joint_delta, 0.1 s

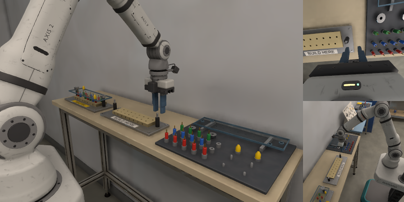R joints -11 24 109 0 46 2, 544 94 99, 1 0 -100, 15 -99 0, 26. Torso joints 506. Base. Camera 48 -515 373, 58 76 -29, 80 -61 -1

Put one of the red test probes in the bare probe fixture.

R550468549500485451500 B500500500
